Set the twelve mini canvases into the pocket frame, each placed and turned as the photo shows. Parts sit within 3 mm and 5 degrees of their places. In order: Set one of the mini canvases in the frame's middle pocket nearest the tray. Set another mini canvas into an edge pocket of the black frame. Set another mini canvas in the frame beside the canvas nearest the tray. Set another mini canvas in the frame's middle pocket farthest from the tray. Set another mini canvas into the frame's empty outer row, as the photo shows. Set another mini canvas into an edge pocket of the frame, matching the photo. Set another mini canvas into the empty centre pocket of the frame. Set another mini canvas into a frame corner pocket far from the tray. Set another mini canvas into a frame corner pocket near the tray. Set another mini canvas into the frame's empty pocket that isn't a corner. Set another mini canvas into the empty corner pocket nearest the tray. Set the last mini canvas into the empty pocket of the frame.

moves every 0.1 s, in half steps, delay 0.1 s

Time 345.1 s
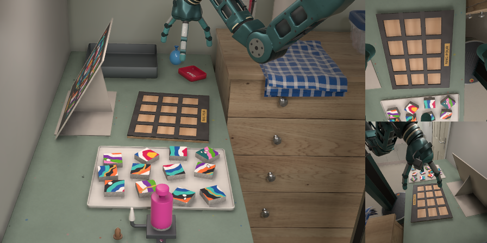C530 R509654637500600503582502443148t500416653i573542653m427542653e564629584

hold
R501502496500496500500t500506500i495497500m505497500
R502502487498492501500t500512500i490494500m510494500
R506510467494480502500t500511500i490494500m510494500
R510520444490466501500t500509500i491495500m509495500
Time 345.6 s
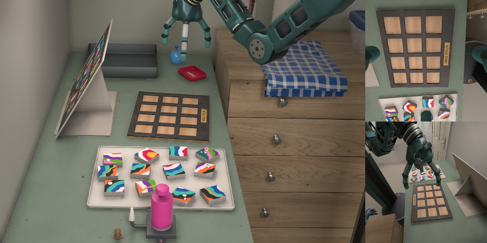C530 R510654635499600502585502447134t500425653i565538653m435538653e564630583

R514534420485450505500t500506500i491495500m509495500
R517544400482438508500t500505500i491495500m509495500
R521552388480432510500t500505500i491495500m509495500
R521554382481428512500t500507500i491495500m509495500
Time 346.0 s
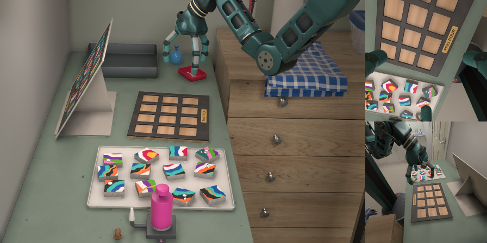C530 R513662617497600491598501481113t500433653i555532653m445532653e570636578

R521556380480426517500t500508500i491495500m509495500
R520558378479426519500t500508500i496498500m504498500
R521558380480426523500t500508500i496498500m504498500
R519560381481428525500t500504500i500500499m500500499
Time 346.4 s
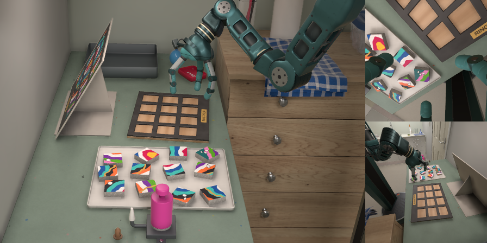C530 R517673592494597476594514531094t500442653i547527653m453527653e579642568

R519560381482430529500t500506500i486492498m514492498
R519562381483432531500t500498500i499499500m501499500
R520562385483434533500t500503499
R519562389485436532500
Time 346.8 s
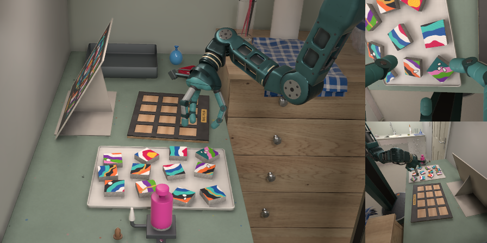C530 R521686568490591460563536569082t500446653i540523652m460523652e585647559

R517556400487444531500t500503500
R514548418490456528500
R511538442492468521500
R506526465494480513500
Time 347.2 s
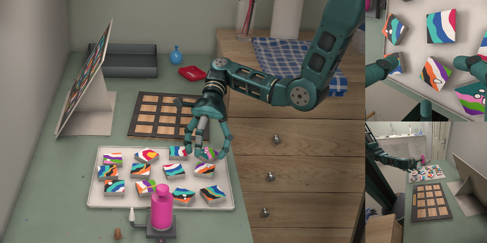C530 R524696548488585449526552582086t500449653i544526653m456526653e588648554

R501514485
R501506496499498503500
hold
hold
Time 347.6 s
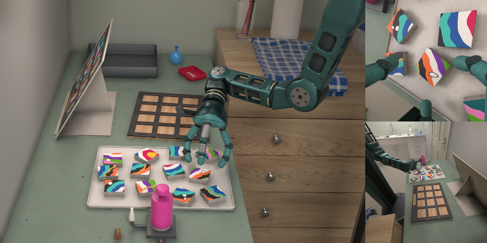C530 R525699545488584446518555582086t500449653i544526653m456526653e588648553

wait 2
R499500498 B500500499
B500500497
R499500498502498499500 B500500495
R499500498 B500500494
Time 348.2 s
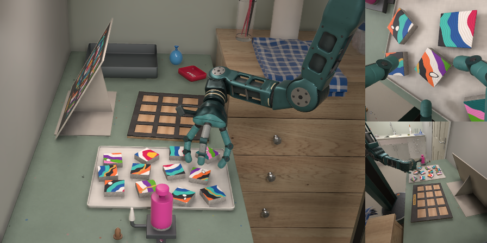C530 R525699545488584447518555582086t500449653i544526653m456526653e588648553

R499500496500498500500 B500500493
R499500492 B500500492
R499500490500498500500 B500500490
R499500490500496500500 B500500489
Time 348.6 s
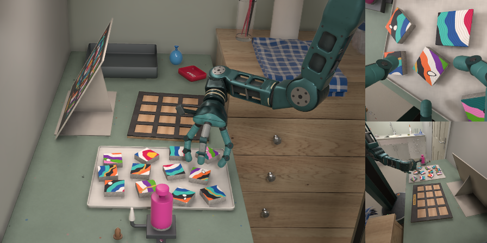C530 R525699546488584447519554582086t500449653i544526653m456526653e588648553

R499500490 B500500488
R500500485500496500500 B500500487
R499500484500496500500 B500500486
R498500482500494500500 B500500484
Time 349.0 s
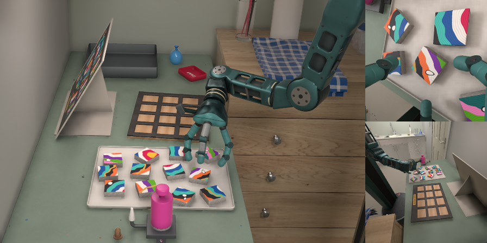C530 R525699546487584447520554582086t500449653i544526653m456526653e589648554

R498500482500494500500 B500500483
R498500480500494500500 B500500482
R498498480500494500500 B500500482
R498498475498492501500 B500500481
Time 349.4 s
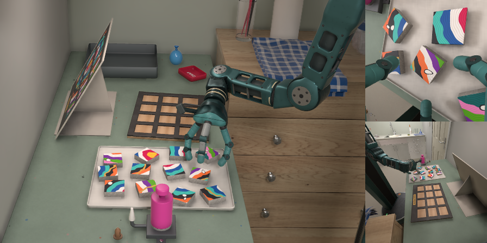C530 R525699547487584448520554582086t500449653i544526653m456526653e589648555

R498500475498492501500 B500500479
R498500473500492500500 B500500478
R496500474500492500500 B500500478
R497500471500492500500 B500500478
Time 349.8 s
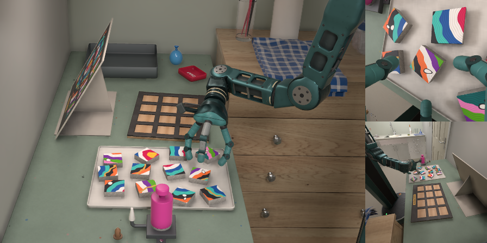C530 R525699548487584447520554581086t500449653i544526653m456526653e590648556

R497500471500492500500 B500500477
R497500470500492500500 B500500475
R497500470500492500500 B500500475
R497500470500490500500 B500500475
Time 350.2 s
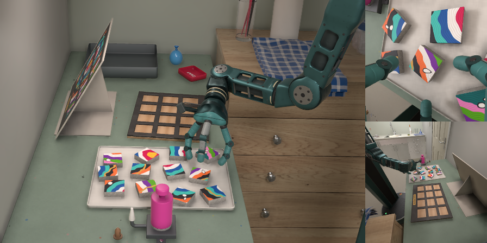C530 R525699548486584448521554581086t500449653i544526653m456526653e590648557

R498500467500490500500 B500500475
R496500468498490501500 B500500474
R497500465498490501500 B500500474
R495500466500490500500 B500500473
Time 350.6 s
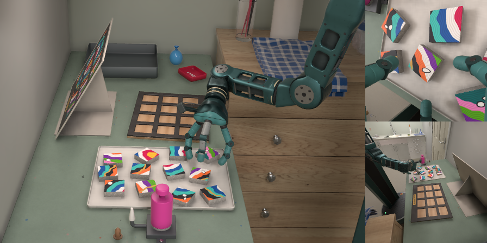C530 R525699548486584447521554581086t500449653i544526653m456526653e591648558

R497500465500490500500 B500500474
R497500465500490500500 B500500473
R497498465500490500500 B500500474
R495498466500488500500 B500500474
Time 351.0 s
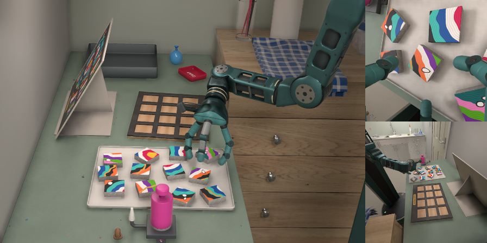C530 R525699549486584448522554581086t500449653i544526653m456526653e592648559

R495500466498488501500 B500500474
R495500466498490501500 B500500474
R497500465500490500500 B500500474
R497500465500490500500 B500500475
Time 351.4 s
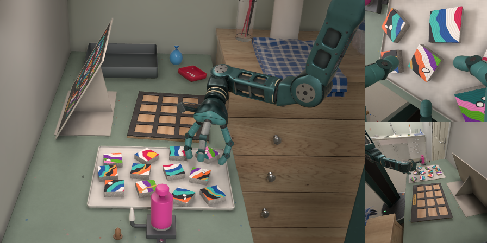C530 R525699549486584447521555581086t500449653i544526653m456526653e592648560

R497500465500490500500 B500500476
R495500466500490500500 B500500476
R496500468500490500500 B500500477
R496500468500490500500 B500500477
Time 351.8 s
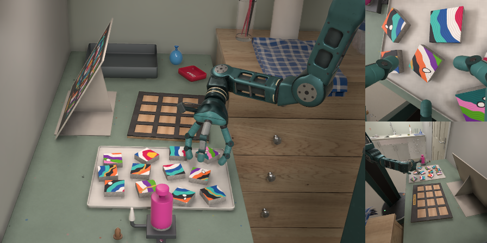C530 R525699548486584448521554581086t500449653i544526653m456526653e593648561

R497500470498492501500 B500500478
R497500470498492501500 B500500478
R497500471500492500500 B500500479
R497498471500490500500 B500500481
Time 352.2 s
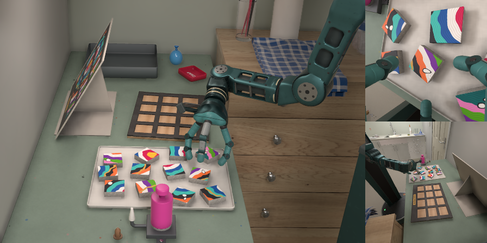C530 R525699548486584447521555581086t500449653i544526653m456526653e593648561

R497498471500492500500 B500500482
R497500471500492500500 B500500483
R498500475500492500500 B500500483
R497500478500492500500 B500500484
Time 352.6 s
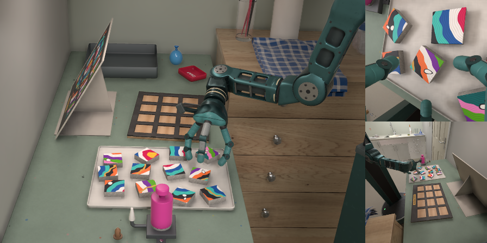C530 R525699547487584447521554582086t500449653i544526653m456526653e594648562

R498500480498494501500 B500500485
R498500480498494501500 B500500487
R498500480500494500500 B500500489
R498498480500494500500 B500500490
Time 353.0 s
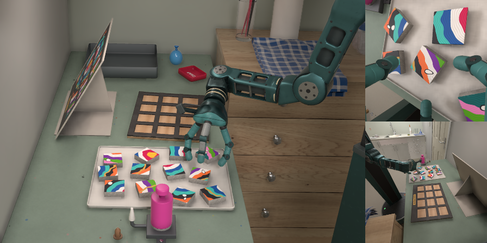C530 R525699547487584447520555581086t500449653i544526653m456526653e594648563

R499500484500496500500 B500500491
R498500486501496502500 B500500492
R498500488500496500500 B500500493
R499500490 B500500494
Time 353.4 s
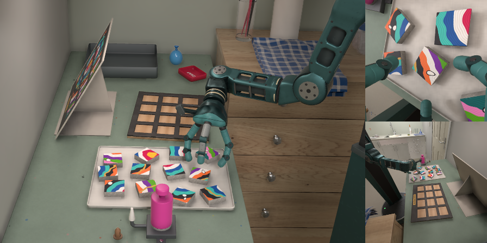C530 R525699546488584447519554582086t500449653i544526653m456526653e594648563

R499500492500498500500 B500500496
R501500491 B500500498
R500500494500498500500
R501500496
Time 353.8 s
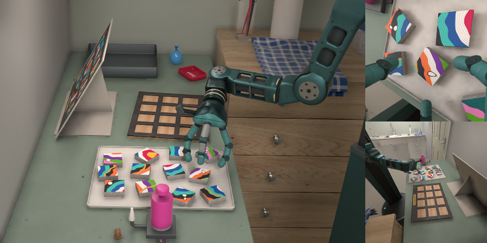C530 R525699545488584447519554582086t500449653i544526653m456526653e594648563

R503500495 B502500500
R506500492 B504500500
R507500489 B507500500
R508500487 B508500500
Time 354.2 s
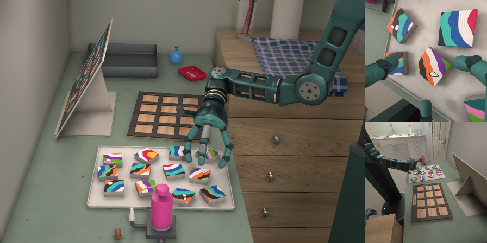C530 R525699544488584447518554582086t500449653i544526653m456526653e594648563

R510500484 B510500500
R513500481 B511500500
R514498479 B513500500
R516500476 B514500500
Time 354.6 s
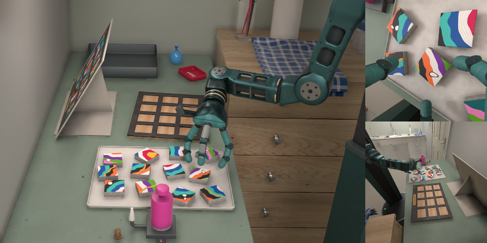C530 R525699544488584447518554582086t500449653i544526653m456526653e595649564

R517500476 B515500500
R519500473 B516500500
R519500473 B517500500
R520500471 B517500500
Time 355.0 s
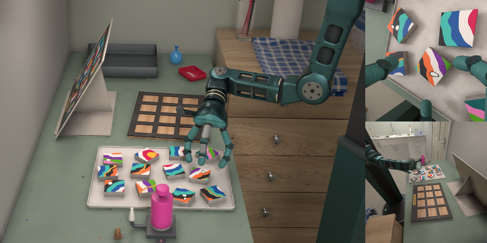C530 R525699544488584447519554582086t500449653i544526653m456526653e596649567

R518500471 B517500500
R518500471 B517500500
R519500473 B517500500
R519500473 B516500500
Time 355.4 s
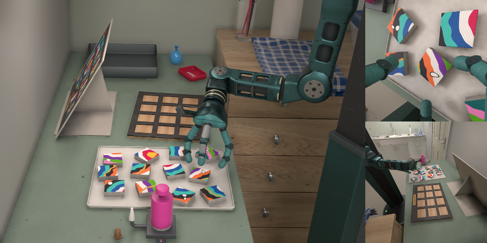C530 R525699544488584447519554582086t500449653i544526653m456526653e597650571

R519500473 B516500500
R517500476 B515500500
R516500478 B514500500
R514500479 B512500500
